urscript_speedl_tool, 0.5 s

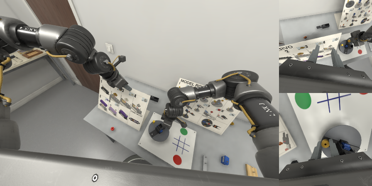R 183 639 248, 1 100 0, -45 1 -89, 25. L -67 371 360, 41 86 29, 58 0 -82, 40. Base. Head 5 50. Camera 725, 0 77 64, 100 0 0

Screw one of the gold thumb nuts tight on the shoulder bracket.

speedl(in_tool([0.000, -0.001, 0.000, -0.01, 0.00, 1.11]), a=5) # right
rq_move(170) # right
speedl(in_tool([0.000, 0.000, 0.000, 0.00, 0.00, 0.00]), a=5) # left
rq_move(163) # left
set_base([0.000, 0.000, 0.000])
set_head([0.00, 0.00])
